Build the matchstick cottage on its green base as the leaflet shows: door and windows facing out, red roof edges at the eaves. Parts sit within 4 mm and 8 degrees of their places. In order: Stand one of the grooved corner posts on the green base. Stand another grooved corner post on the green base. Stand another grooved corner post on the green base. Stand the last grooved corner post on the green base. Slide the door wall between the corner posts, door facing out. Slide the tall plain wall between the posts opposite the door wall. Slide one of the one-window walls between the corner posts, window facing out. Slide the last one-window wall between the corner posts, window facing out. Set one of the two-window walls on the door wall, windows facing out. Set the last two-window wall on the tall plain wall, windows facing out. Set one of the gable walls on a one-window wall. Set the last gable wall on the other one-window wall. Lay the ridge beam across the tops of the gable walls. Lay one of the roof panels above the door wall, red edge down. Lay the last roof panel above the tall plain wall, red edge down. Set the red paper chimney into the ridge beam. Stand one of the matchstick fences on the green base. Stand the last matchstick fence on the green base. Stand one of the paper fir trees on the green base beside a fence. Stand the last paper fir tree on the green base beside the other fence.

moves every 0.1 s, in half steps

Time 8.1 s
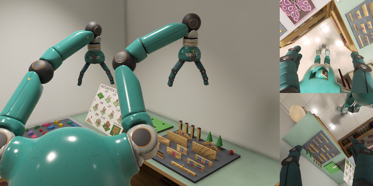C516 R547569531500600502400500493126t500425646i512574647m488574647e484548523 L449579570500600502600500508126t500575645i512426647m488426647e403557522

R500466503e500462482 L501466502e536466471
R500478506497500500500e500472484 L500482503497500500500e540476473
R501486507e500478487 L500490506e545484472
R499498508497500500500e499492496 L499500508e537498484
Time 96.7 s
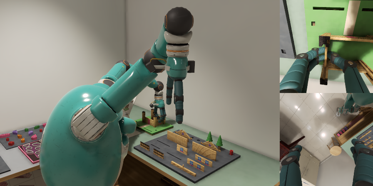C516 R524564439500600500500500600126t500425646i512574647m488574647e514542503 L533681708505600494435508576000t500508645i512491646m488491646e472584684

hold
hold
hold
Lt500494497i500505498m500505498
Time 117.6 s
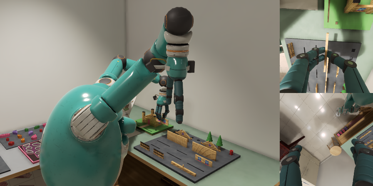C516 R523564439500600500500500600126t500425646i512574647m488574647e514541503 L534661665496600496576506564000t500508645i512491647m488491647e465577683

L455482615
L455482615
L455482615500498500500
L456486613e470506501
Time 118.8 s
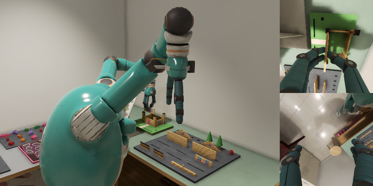C516 R524564439500600500500500600126t500425646i512574647m488574647e514542503 L515661712495600495576507565000t500508645i512491647m488491646e454578684

hold
L501504499501500499500
L501510499503498497500
L500510500
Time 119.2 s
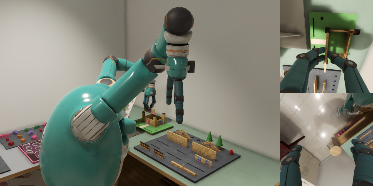C516 R524564439500600500500500600126t500425646i512574647m488574647e514542503 L515661712496600496575505566000t500508645i512491647m488491646e454578684

L499508501
L500508500
L500508500
L500508500
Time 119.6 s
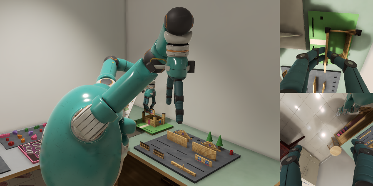C516 R523564439500600500500500600126t500425646i512574647m488574647e514542503 L515663712496600497575505566000t500508645i512491647m488491646e454578684

L500508500
L500508500
L500508500
L500506500
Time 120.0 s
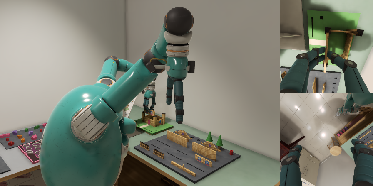C516 R524564439500600500500500600126t500425646i512574647m488574647e514542503 L515665712496600497575505566000t500508645i512491647m488491646e455578684

hold
hold
L500510500
L500520500
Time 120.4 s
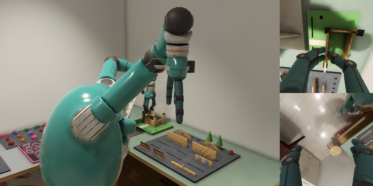C516 R523564439500600500500500600126t500425646i512574647m488574647e514542503 L515666712496600497575505566000t500508645i512491647m488491646e456578684

L500526500
L500526500
L500522500
L500514500
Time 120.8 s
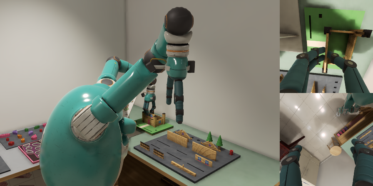C516 R524564439500600500500500600126t500425646i512574647m488574647e514542503 L515671712496600497575505566000t500508645i512491647m488491646e458579684

L500506500
L500502500
hold
hold
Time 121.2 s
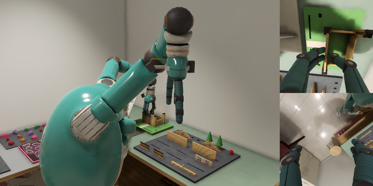C516 R523564439500600500500500600126t500425646i512574647m488574647e514542503 L515672712496600497575505566000t500508645i512491647m488491646e458579684

hold
hold
hold
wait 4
L499500501
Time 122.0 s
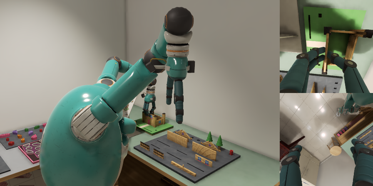C516 R523564439500600500500500600126t500425646i512574647m488574647e514542503 L515672712496600497575505566000t500508645i512491647m488491646e458579684

L497500503
hold
hold
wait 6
Lt500490495i500511495m500508496
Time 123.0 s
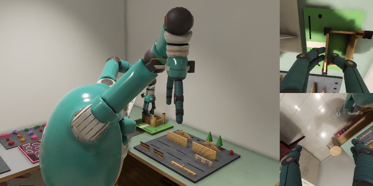C516 R523564439500600500500500600126t500425646i512574647m488574647e514542503 L515672712496600497575505566000t500508645i512491647m488491646e458579684

Lt500495498i500505498m500504498
Lt500501500i500499500m500499500
Lt500502500i500498500m500498500
Lt500503500i500497500m500497500
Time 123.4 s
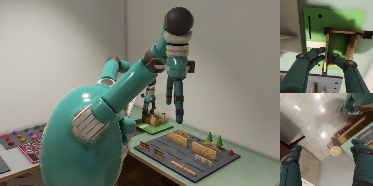C516 R524564439500600500500500600126t500425646i512574647m488574647e514542503 L515672712496600497575505566003t500510646i512490647m488489646e458579684

Lt500503500i500496500m500496500
Lt500510500i500491500m500491500
Lt500512500i500489500m500489500
Li500491500m500492500
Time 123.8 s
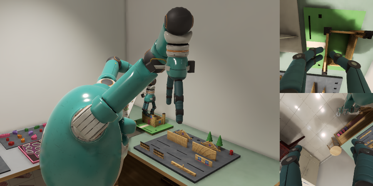C516 R523564439500600500500500600126t500425646i512574647m488574647e514542503 L515672712496600497575505566019t500519646i512483647m488482646e458579684

hold
hold
hold
hold
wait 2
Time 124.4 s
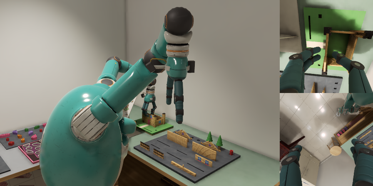C516 R523564439500600500500500600126t500425646i512574647m488574647e514542503 L515672712496600497575505566029t500524646i512477647m488477646e458579684

L500490500
L500474500
L509458486500502500500
L521452464500508500500
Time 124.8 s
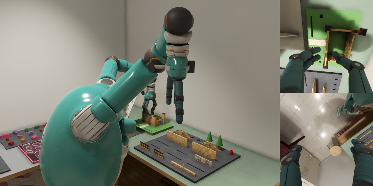C516 R523564439500600500500500600126t500425646i512574647m488574647e514542503 L516666710496600497576505565029t500524646i512477647m488477646e456578684

L536464436500524500500
L545484416500540500500
L551500405500556500500
L551506402500568500500
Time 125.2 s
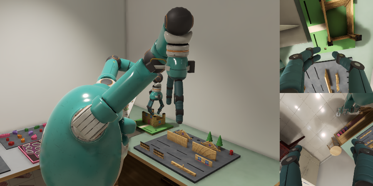C516 R524564439500600500500500600126t500425646i512574647m488574647e514542503 L526663692496600498593505536029t500524646i512477647m488477646e458578684

L552508401500576500500
L551508402499578501500e558498492
L551510402499578501500e564494489
L551508405500578500500
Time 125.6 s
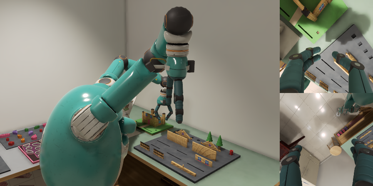C516 R523564439500600500500500600126t500425646i512574647m488574647e514541503 L537664671495600501598505480029t500524646i512477647m488477646e470577682

L548510402500578500500
L551508402499578499500
L551508402499578499500
L549510404500576500500
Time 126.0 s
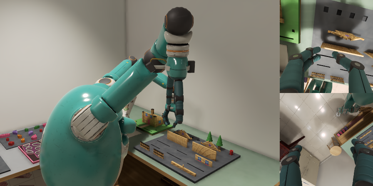C516 R524564439500600500500500600126t500425646i512574647m488574647e514542503 L547666650497600504570505429029t500524646i512477647m488477646e485578678

L549508404500576500500e580500460
L549508404500578500500e580502454
L551508402500578500500e578506451
L548510402499578501500e575512448
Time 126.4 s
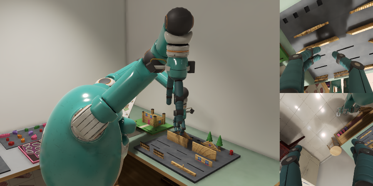C516 R524565439500600500500500600126t500425646i512574647m488574647e514542503 L558669629498600506520506402029t500524646i512477647m488477646e502579668

L551506402499578499500e569510442
L551506402499578499500
L549508404500578500500
L548512405500578500500
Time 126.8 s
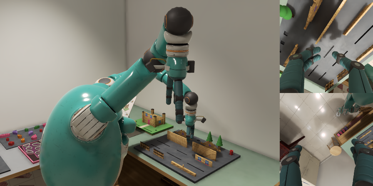C516 R523564439500600500500500600126t500425646i512574647m488574647e514541503 L568670609501600505463505407029t500524646i512477647m488477646e516582655

L549510404499572499500
L549510404500566500500
L545516411500552500500
L540524420499536499500e539524427
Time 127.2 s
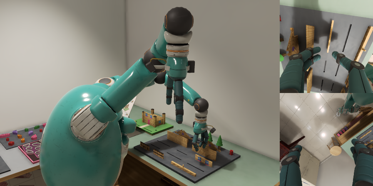C516 R523564439500600500500500600126t500425646i512574647m488574647e514541503 L578673589503600504427505432029t500524646i512477647m488477646e528587639

L530532447499520499500
L516532474
L507524490
hold
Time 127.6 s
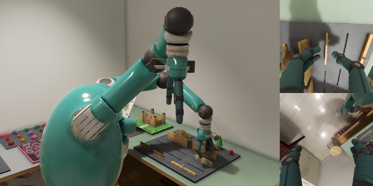C516 R523564439500600500500500600126t500425646i512574647m488574647e514542503 L582679583504600503423505436029t500524646i512477647m488477646e532592631

hold
hold
L500514503501502499500t500494500i500505500m500504500
L500530503
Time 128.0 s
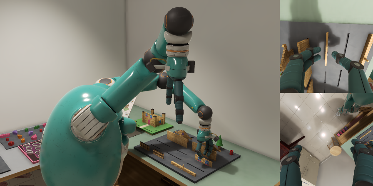C516 R523564439500600500500500600126t500425646i512574647m488574647e514541503 L582681583504600503423506437025t500521646i512479647m488479646e532592631

L501534501501500499500t500494500i500505500m500504500
L503528500t500494500i500505500m500504500
L501516501t500494500i500505500m500504500
Lt500494500i500505500m500504500
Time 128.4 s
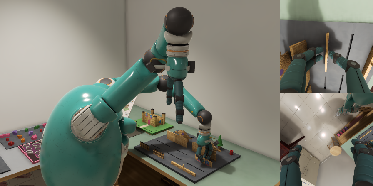C516 R524564439500600500500500600126t500425646i512574647m488574647e514542503 L582686583505600504423506436012t500514646i512485647m488484646e532596630

Lt500494500i500506500m500504500
Lt500494500i500506500m500504500
L500502500t500494500i500506500m500504500
Lt500499499i500501499m500504500
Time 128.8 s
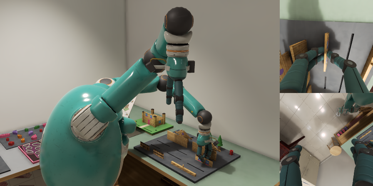C516 R523564439500600500500500600126t500425646i512574647m488574647e514541503 L582686583505600504423506436003t500509646i512489647m488487646e532596630

Lt500500499i500501499m500505500
Lm500505500
L500500500t500495498i500504499m500501499
Lt500490496i500507498m500503498
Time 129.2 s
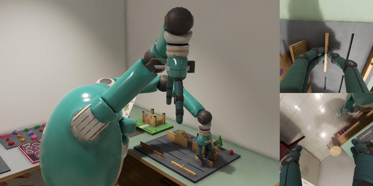C516 R524564439500600500500500600126t500425646i512574647m488574647e514542503 L582686583505600504423506436002t500509645i512490647m488490647e532596630

L500498500t500486494i500510496m500507496
L501490501t500486494i500511495m500509496
L501480501
L501474501t500488494
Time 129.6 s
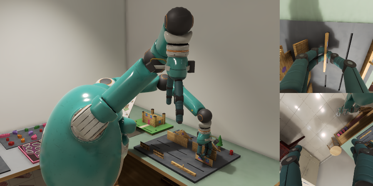C516 R523564439500600500500500600126t500425646i512574647m488574647e514542503 L582683584505600504423506436000t500507645i512490647m488490646e532595631

L498472504
L491466517500496500500
L479458533500490500500
L462456556500476500500
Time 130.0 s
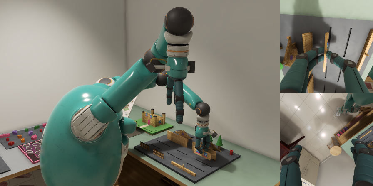C516 R524564439500600500500500600126t500425646i512574647m488574647e514542503 L579675589505600504427507432000t500507645i512490647m488490646e530590636

L447458575500460500500
L440464588500444500500
L438468592501432499500e443458574
L438472597503424500500
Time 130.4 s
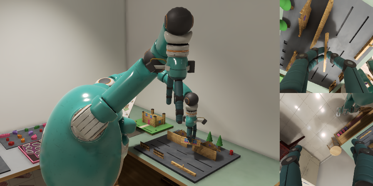C516 R524564439500600500500500600126t500425646i512574647m488574647e514542503 L566668608504600507462508408000t500507645i512490647m488490646e519581652

L444474598501420501500
L448478602501420501500
L452480606501422501500
L458482609501422501500
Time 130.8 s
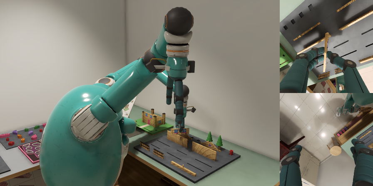C516 R524564439500600500500500600126t500425646i512574647m488574647e514542503 L555663630499600508520508402000t500507645i512490647m488490646e503577667

L463484609503420503500e431488544
L467486611503420503500
L470488614503422503500
L470492617503422503500
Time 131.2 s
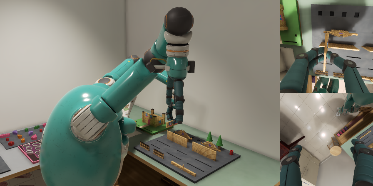C516 R524564439500600500500500600126t500425646i512574647m488574647e514541503 L548660654492599507571510430000t500507645i512490647m488490646e489576675

L473490617501422501500
L475490613501422501500
L475490613503422503500
L473490614503422503500
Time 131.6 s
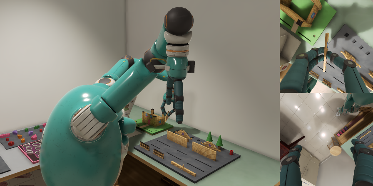C516 R523564439500600500500500600126t500425646i512574647m488574647e514541503 L543658675489599503596512474000t500507645i512490647m488490646e479577680

L473490617501422501500
L473490617501422501500
L474492615501424501500e499504499
L473492614500430503500e511504497
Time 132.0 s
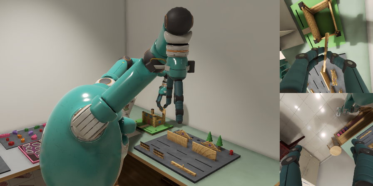C516 R523564439500600500500500600126t500425646i512574647m488574647e514541503 L537656703488599495592513537000t500507645i512490647m488490646e476578681

L476492611500438500500
L476502603500454500500t500489495i500512495m500510496
L479512586501472501500
L487522556501486501500
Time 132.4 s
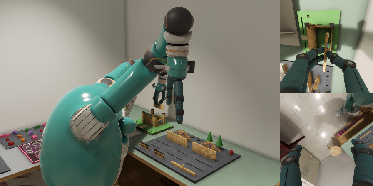C516 R523564439500600500500500600126t500425646i512574647m488574647e514541503 L532657723489599491577514563000t500507645i512490647m488490646e483583680

L495528530
L500520511
hold
hold
hold
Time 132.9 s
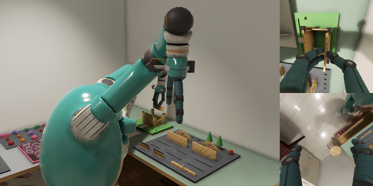C516 R523564439500600500500500600126t500425646i512574647m488574647e514541503 L532661725489599491576514563000t500507645i512490647m488490646e486587680

L499502501501500499500
L499504501503498497500
L500508503503496497500
L501510501501496499500
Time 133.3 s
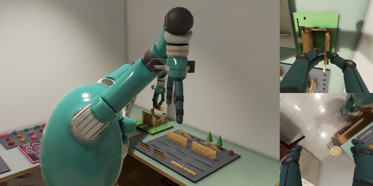C516 R523564439500600500500500600126t500425646i512574647m488574647e514541503 L531661726491599492575512564000t500507645i512490647m488490646e484586680

L500510500
L500506500
L500506500
L500506500
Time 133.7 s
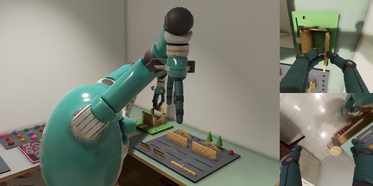C516 R524564439500600500500500600126t500425646i512574647m488574647e514541503 L532663726491599492575512565000t500507645i512490647m488490646e485587680

L500508500
L500510500
L501510499
L500508500
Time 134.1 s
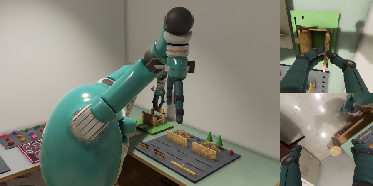C516 R524564439500600500500500600126t500425646i512574647m488574647e514541503 L532665726491599492575512565000t500507645i512490647m488490646e485588680

hold
hold
hold
L500510500
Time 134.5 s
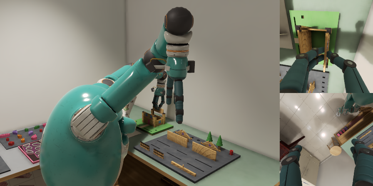C516 R523564439500600500500500600126t500425646i512574647m488574647e514541503 L532666726491599492575512565000t500507645i512490647m488490646e485588680

L500520500
L500526500
L500526500
L501520499
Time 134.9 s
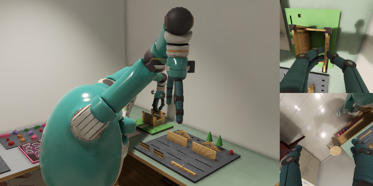C516 R524564439500600500500500600126t500425646i512574647m488574647e514541503 L532671726491599492575512565000t500507645i512490647m488490646e486591680

L500514500
hold
L500502500
hold
hold
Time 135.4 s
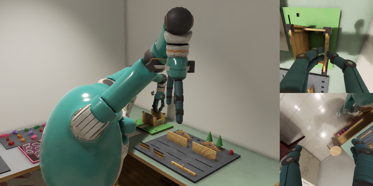C516 R523564439500600500500500600126t500425646i512574647m488574647e514541503 L532672726491599492575512565000t500507645i512490647m488490646e487591680

hold
Lt500495498i500506498m500505498
Lt500499500i500501500m500501500
Lt500501500i500498500m500498500
Lt500503500i500497500m500497500
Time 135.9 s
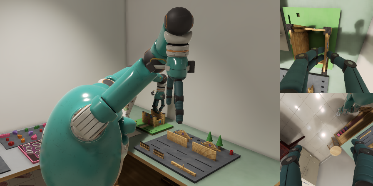C516 R523564439500600500500500600126t500425646i512574647m488574647e514541503 L532672726491599492575512565002t500508646i512489647m488489647e487591680

Lt500504499i500496499m500496499
Lt500510500i500493500m500492500
Lt500514500i500489500m500489500
Li500491500m500492500
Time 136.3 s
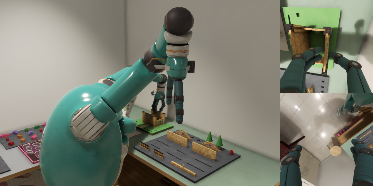C516 R524564439500600500500500600126t500425646i512574647m488574647e514541503 L532672726491599492575512565019t500518646i512482647m488481646e487591680

Li500495500m500496500
hold
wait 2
L501492501
L503476503
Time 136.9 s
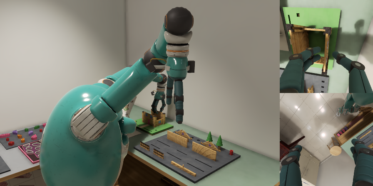C516 R524564439500600500500500600126t500425646i512574647m488574647e514541503 L532672726491599492575512565030t500524646i512477647m488477646e487591680

L507460490501500499500
L516450468
L527458438503500497500
L538476412506500494500
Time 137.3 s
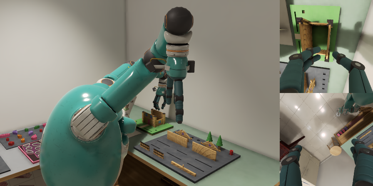C516 R523564439500600500500500600126t500425646i512574647m488574647e514541503 L535663719492599494575510565030t500524646i512477647m488477646e482584681

L541490395507500490500
Re501500501 L543496385509502489500e473472501
L544500384509502489500
L544502381509500489500
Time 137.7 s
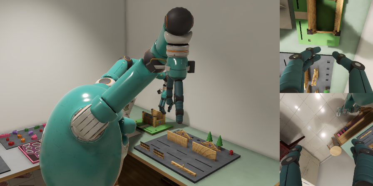C516 R524565439500600500500500600126t500425646i512574647m488574647e514542503 L544662696499600501576500565030t500524646i512477647m488477646e476578681

L544500381509500489500
L543502382507502490500
L544502384507502490500
L544502384507500487500e547488480
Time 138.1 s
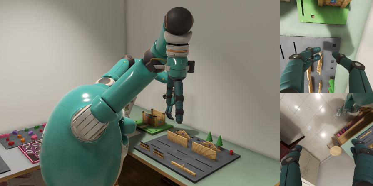C516 R523564439500600500500500600126t500425646i512574647m488574647e514542503 L554662671507599507576490564030t500524646i512477647m488477646e481576679

L542506391506500489500e557488473
L538516406504500493500
L530526430503500497500
L519530462
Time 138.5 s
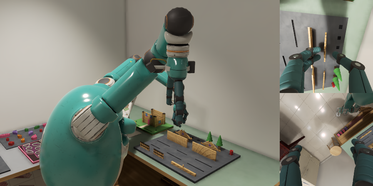C516 R524564439500600500500500600126t500425646i512574647m488574647e514542503 L562665651513599511576483563030t500524646i512477647m488477646e493575673

L510528488
hold
hold
hold
